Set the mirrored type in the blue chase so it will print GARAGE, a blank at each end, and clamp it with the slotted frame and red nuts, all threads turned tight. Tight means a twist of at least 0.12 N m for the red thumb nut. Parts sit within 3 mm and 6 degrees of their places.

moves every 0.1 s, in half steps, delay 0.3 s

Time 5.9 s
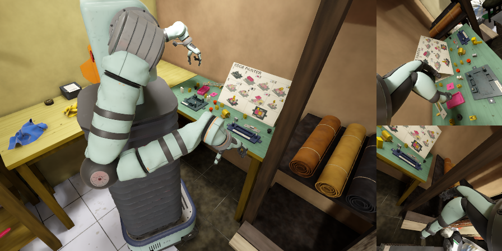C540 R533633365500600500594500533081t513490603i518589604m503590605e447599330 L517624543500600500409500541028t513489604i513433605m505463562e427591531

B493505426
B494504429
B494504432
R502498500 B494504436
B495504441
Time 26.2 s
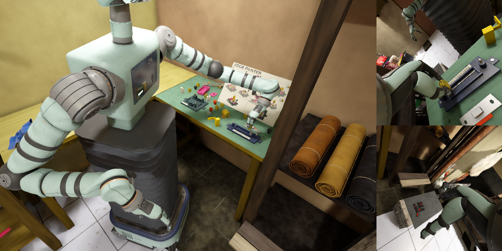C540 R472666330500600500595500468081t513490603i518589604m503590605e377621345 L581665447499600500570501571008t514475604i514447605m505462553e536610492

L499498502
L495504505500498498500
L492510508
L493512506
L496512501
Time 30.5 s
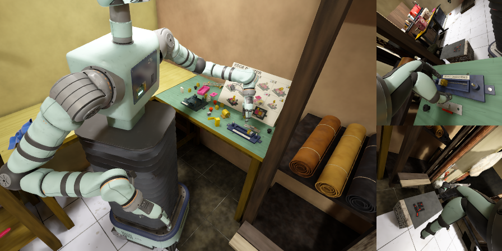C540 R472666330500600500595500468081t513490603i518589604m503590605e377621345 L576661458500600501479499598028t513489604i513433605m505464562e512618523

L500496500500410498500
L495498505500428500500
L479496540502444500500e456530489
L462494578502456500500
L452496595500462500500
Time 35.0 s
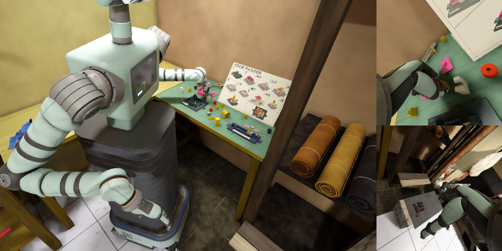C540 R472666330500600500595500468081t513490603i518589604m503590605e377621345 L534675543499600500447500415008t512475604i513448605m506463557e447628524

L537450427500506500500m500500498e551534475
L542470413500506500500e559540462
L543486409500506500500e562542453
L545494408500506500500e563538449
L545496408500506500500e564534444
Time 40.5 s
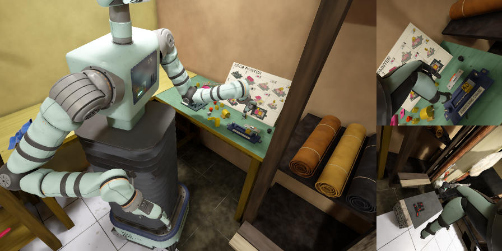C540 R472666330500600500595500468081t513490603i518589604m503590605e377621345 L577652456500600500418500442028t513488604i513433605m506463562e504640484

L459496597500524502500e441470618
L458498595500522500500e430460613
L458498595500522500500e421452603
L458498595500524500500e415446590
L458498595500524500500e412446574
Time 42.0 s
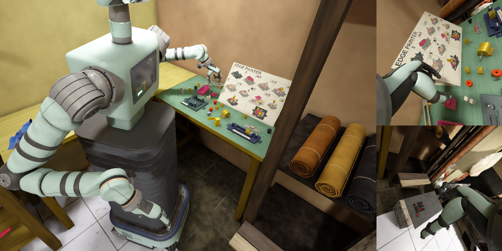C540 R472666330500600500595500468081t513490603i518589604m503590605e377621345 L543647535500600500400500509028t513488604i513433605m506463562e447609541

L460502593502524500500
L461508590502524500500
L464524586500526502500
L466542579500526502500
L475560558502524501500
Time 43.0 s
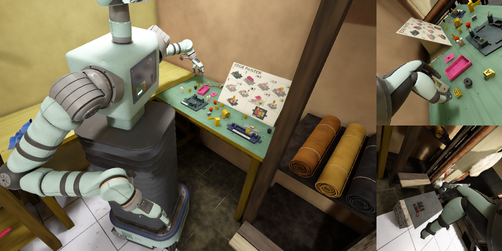C540 R472666330500600500595500468081t513490603i518589604m503590605e377621345 L523663581501600499416502554028t513488604i513433605m506463562e457608544

hold
hold
hold
L501496498
L503496497
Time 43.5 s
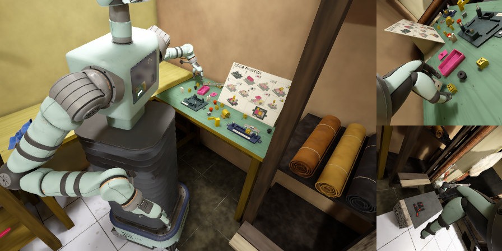C540 R472666330500600500595500468081t513490603i518589604m503590605e377621345 L522667581500600500419500559028t513488604i513433605m506463562e459609544

hold
hold
hold
L500508498t500494500i500505500
L500520498500498500500t500488500i500511500
L500528498500496500500t500488500i500512500
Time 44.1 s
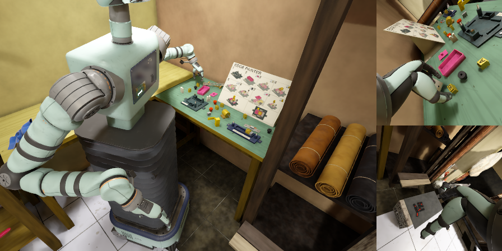C540 R472666330500600500595500468081t513490603i518589604m503590605e377621345 L523667581500600500419500559028t513488604i513433605m506463562e459609544

L501530498t500495500i500506500
L500526498t500497499i501504499
L500520498t500501500i500501500
L500510498t500498500i500503500
hold
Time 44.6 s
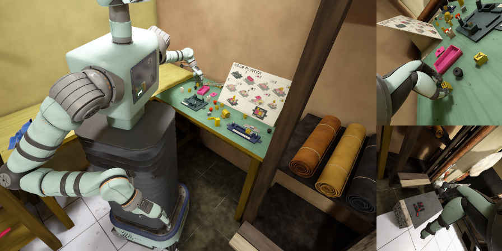C540 R472666330500600500595500468081t513490603i518589604m503590605e377621345 L523675581501600500418501557012t513478604i513444605m506463562e462612542

Lt500497500
Li500503499
Lt500491498i501509498m500500498
Lt501485495i502514495m500500497
hold
L500492498t501485495i502515495m500500497
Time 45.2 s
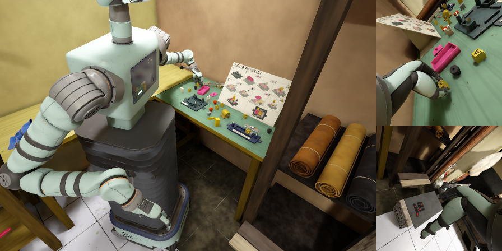C540 R472666330500600500595500468081t513490603i518589604m503590605e377621345 L523677581500600500418500557009t513477604i513446605m506463562e463613542

L501478498
L501458496500498500500m500500497
L504436484500492500500
L513422470500486500500
L523432443500480500500m500500498
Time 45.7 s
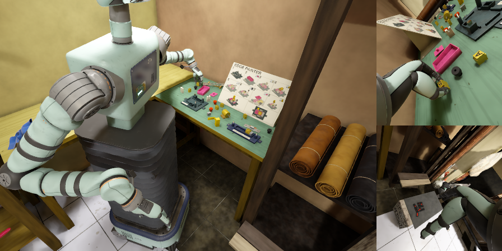C540 R472666330500600500595500468081t513490603i518589604m503590605e377621345 L523674581500600500418500557007t513475604i513447605m506463558e462612542

L531450420500476500500
L537470408500474500500e459506484
L539486403498472499500m500500498
L541494403498472499500
L541496403500474498500
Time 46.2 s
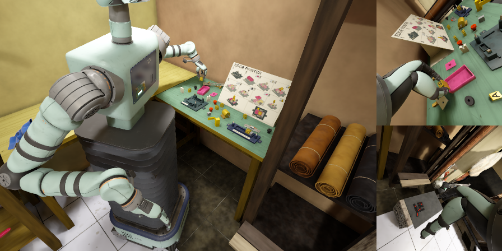C540 R472666330500600500595500468081t513490603i518589604m503590605e377621345 L529658567500600501409499542007t513475604i513447605m506463555e448607543

L541496403500474498500e506528484
L541496401498474500500e517540479
L539498401498472500500
L539498403500472500500
L539498403500474500500
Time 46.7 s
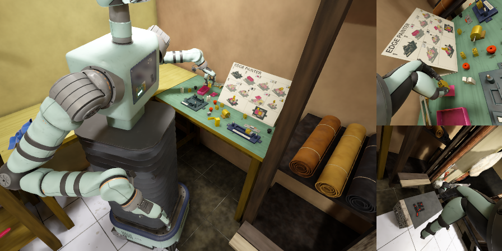C540 R472666330500600500595500468081t513490603i518589604m503590605e377621345 L540658540500600501401500517007t513475604i513447605m506463553e445612539

L540496405498474499500e555560455
L541496403498472499500e562566443
L541496403500472500500e568562435
L539496403500474500500
L537498404498474500500
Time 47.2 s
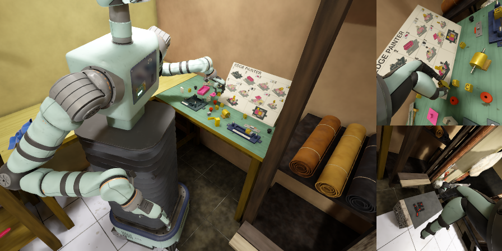C540 R472666330500600500595500468081t513490603i518589604m503590605e377621345 L551658513500600500400500491007t513475604i513447605m506463553e456626530

L539498403500472500500
L539496403500472500500
L540496405500474500500
L537498404500474500500e564512410
L537500404500474500500e568498433
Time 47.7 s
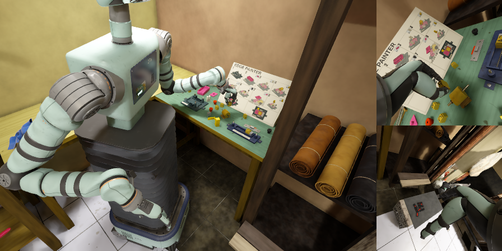C540 R472666330500600500595500468081t513490603i518589604m503590605e377621345 L563658486500600500406500465007t513475604i513447605m506463553e476641508

L538504406500474498500e571488445
L534514415500474498500e565484457
L529524429498474500500e553484458
L519528454498478500500e530490464
L507528478498484499500e509496477
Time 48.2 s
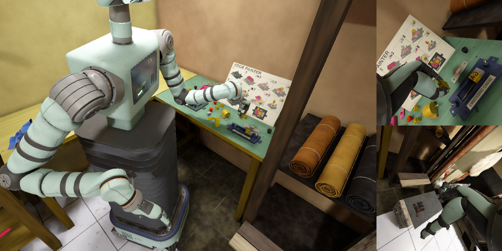C540 R472666330500600500595500468081t513490603i518589604m503590605e377621345 L574659460500600501419500442007t513475604i513447605m506463553e494644485

L500516494498490499500e500498492
hold
hold
hold
hold
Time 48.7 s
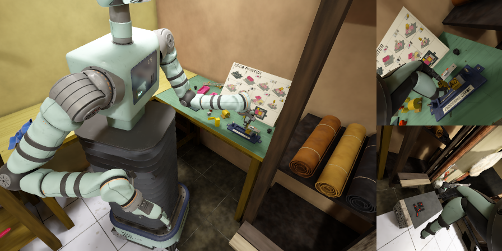C540 R472666330500600500595500468081t513490603i518589604m503590605e377621345 L577666451500600500429500430007t513475604i513447605m506463553e502641476

hold
L499496502
L497496505
hold
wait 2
L499502502
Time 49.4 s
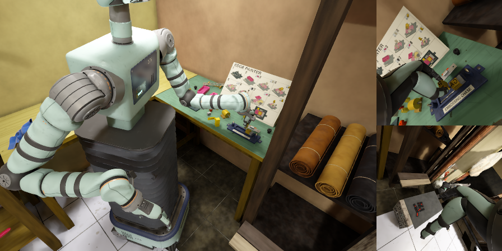C540 R472666330500600500595500468081t513490603i518589604m503590605e377621345 L577666451500600500429500430007t513475604i513447605m506463553e502641477

L497506503500498502500
L497510503
L499514502
L499516502
L499516502e504498517
L498514500e509496520
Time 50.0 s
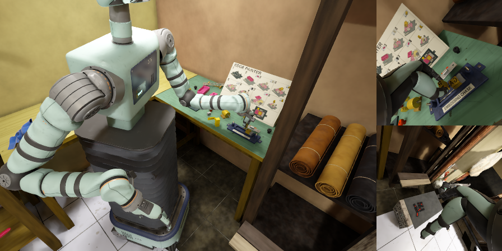C540 R472666330500600500595500468081t513490603i518589604m503590605e377621345 L577668451499600500429499429007t513475604i513447605m506463553e501641477

L500512500e508496515
L502506500e506498507
L501502498
hold
Lt502486496m499499499
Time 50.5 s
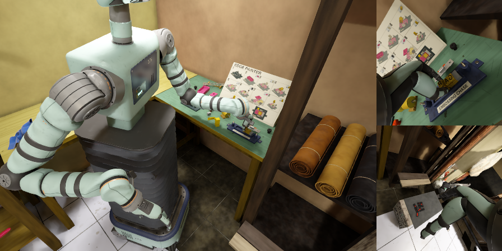C540 R472666330500600500595500468081t513490603i518589604m503590605e377621345 L577673451499600500429499429007t513475604i513447605m506463553e503641481

hold
hold
L498498500t501493498i501508498
L500500500t499500500i500500501m501501501
L500500500t500501500i500499500
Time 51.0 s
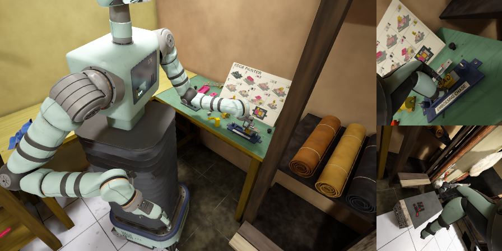C540 R472666330500600500595500468081t513490603i518589604m503590605e377621345 L578674451499600500429499429008t513475604i513447605m505462552e503641481

L498498500t500502500i500499500
L499500502t500502500i500498499
L499498502t500502500i500498500
L499490502t500509500i500490500m499500503
L498482500t500511500i500487500m499500505
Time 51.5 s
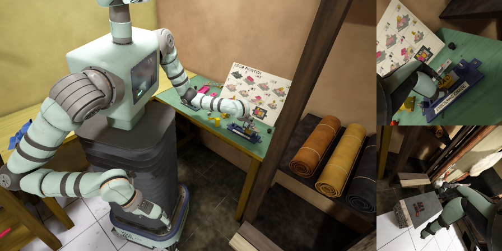C540 R472666330500600500595500468081t513490603i518589604m503590605e377621345 L578674451499600500429499429010t512477604i513445606m506463553e503641481

L498470500i500490500m499501506
L499460502m500500505
L497458511m500500504
L491460523m500500503
L482464550e484506525
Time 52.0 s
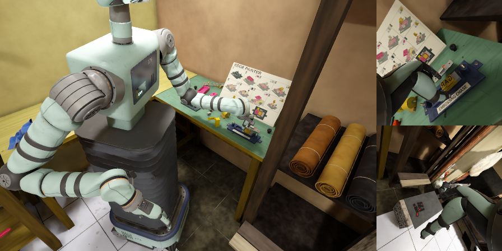C540 R472666330500600500595500468081t513490603i518589604m503590605e377621345 L578671451499600500429499429026t512487604i513434605m505463558e503641480

L475470579500498500500e473508548
L471480598e462508561
L469492605502498500500e458504570
L467498605502498500500e456500577
L466498603500498500500e452494578
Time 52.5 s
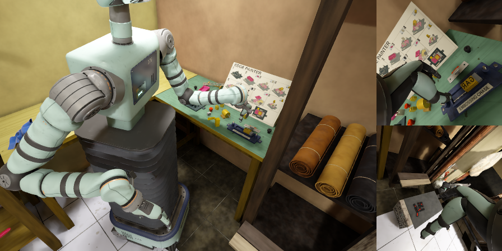C540 R472666330500600500595500468081t513490603i518589604m503590605e377621345 L574661461499600500430499429029t512489604i513432605m505464562e499642484

L464498602e447486577
L460500601e444480578
L455500600502498500500e439474577
L451498599e434468573
L447498594500498500500e428462568
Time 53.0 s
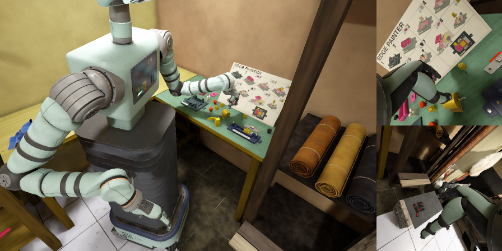C540 R472666330500600500595500468081t513490603i518589604m503590605e377621345 L565661490499600500431499428029t512489604i513432605m505464562e486641505

L443498593e423456563
L438498590500498500500e419452554
L433496585e416448544
L430496582502498500500e414442536
L427496578
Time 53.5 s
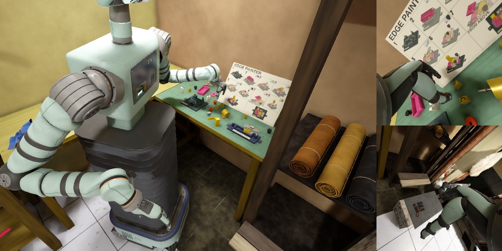C540 R472666330500600500595500468081t513490603i518589604m503590605e377621345 L551661517500600500431500427029t512489604i513432605m505464562e466631525

L425496577500496500500
L422496574
L422498574
L422502574
L427510568502498500500
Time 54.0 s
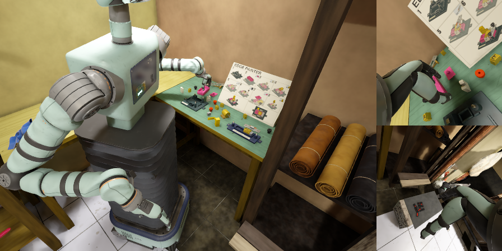C540 R472666330500600500595500468081t513490603i518589604m503590605e377621345 L531660540500600500433500426029t512489604i513432605m505464562e441615534

L435518560
L456526540500498502500
L478528520
L492518508
hold
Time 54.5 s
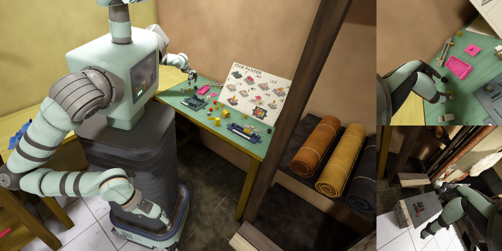C540 R472666330500600500595500468081t513490603i518589604m503590605e377621345 L509664561500600500434500425029t512489604i513432605m505464562e422601531

hold
hold
L501498498
hold
L505498497
L505498497
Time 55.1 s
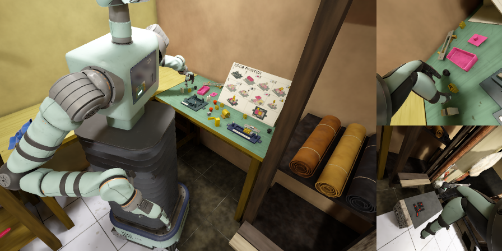C540 R472666330500600500595500468081t513490603i518589604m503590605e377621345 L507667562500600500434500425029t512489604i513432605m505464562e422602531

hold
hold
L500510498t500495500i500505500e502504500
L500522498t500490500i500510500e503510497
L500528500t500488500i500512500e504516493
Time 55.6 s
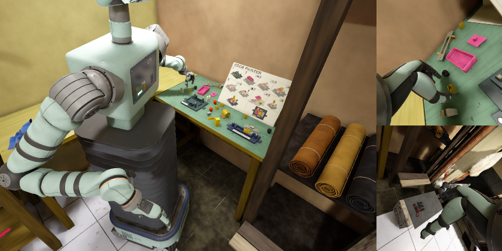C540 R472666330500600500595500468081t513490603i518589604m503590605e377621345 L507667562500600500434500425029t512489604i513432605m505464562e422602531

L500532500t500489500i500511500e506518492
L502528500t500497500i500506500
L502520500t500498501i500504500
L501510498t500501500
Lt501494499i501508498m500500499
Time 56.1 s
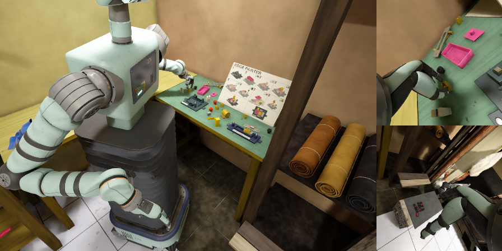C540 R472666330500600500595500468081t513490603i518589604m503590605e377621345 L507675562500600500434500425009t512477604i513446606m505464562e424606529

Lt502491497i502510497m500500498
Lt502488497i502512497m500500497
Lt501488497i502512497
Lt501487497i502513496m500500497
Lt501488497i502512496
L500494500t501491498i501509497m500500497
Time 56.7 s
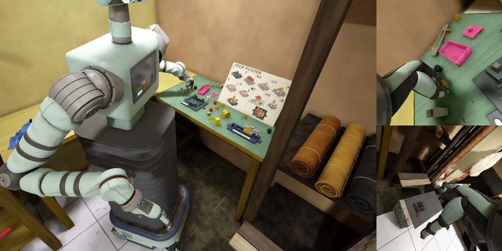C540 R472666330500600500595500468081t513490603i518589604m503590605e377621345 L507677562500600500434500425008t513476604i513448606m505464560e424608529

L500478500t500494498i500506498
L503458497t500495499i500505499m500500498
L513438486500502498500t500496499i500504499m500499499
L525424475t500496499i500503499m500499500
L542434454t500497500m500500502
L558454436i500503499
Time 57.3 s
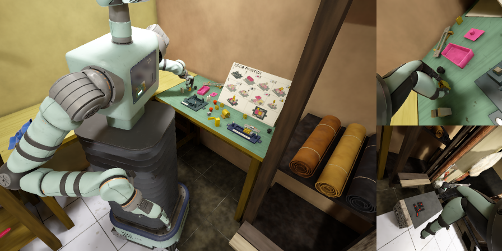C540 R472666330500600500595500468081t513490603i518589604m503590605e377621345 L507673562500600500434500425009t513477604i513448606m505464556e423605530

L568474427500502502500m500501503
L571488424
L571494424500502500500e574552506
L571498422t500497499e580556498
L569500421i500502499e583560487
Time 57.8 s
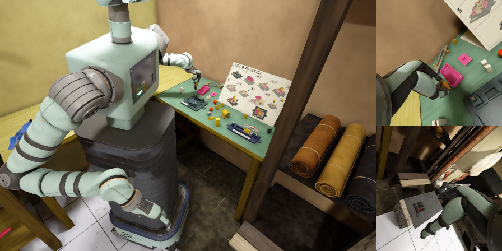C540 R472666330500600500595500468081t513490603i518589604m503590605e377621345 L522658546500600500433500426010t512478605i513448606m505464558e434611534

L566498419500502500500t500498499m500500501
L564498418
L561498414498502500500t501494499i501505499
L556496411t501489497i501509497m500499499
L553496410500502498500t502484495i503514495m500500498e576544443
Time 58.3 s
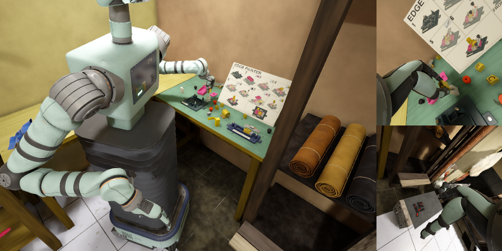C540 R472666330500600500595500468081t513490603i518589604m503590605e377621345 L541658524500600501432501426010t512478605i513447605m505464559e457627529

L550498411500502498500i503515495m500500497e573536440
L547496410e569534431
L544496406498502500500t501485495i501516494m500500497e565528424
L540496405i501516494e561522423
L537496404500502500500i502516495m500500497e555516424
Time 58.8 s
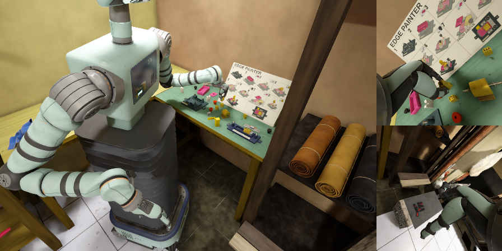C540 R472666330500600500595500468081t513490603i518589604m503590605e377621345 L555659502500600501431501427007t513476604i514448605m505464558e475637516

L535496402t502486496i503515495e553510423
L535496402500502498500e550502428
L536502404t502489497i502513496m500499499e547496432
L532514414498502500500t501491498i501511497e540492445
L527522427t501492498i500509497e533490461
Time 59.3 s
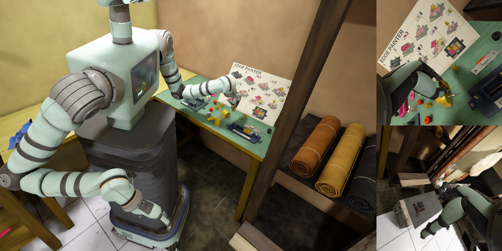C540 R472666330500600500595500468081t513490603i518589604m503590605e377621345 L567658476500600501430500428007t513475604i513448606m505464554e492643495

L517528452498502499500t500493499i500508498
L507528478t500495499i500506498m500500501
L501516496t501496499i501504499m500500502
L499504502i501503499m500500503
Lt500497499m500500503
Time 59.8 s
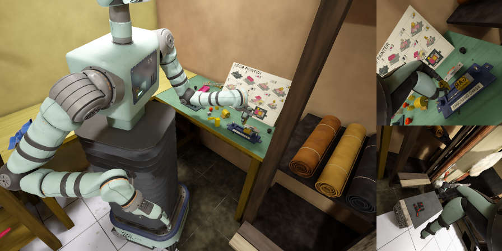C540 R472666330500600500595500468081t513490603i518589604m503590605e377621345 L575663454500600500429500429009t513477604i513448606m506463553e502641481

Lt500496499i500504499m500500503
Lt500493498i500507498
Lt501489497i501511497m500500499
L497496503t501489497m500500497
L495494505
